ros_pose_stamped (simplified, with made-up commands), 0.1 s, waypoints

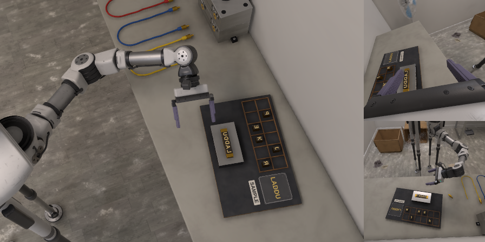R 727 -277 1037, -45 -71 -54, -85 53 0, 110. Camera 274 -729 2444, 27 31 -91, 74 -67 -1
pose: {position: {x: 0.7271, y: -0.2775, z: 1.0374}, orientation: {x: 0.425, y: -0.768, z: 0.232, w: 0.419}}
gripper: {position: 0.1097}

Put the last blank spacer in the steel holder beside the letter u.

finished: true
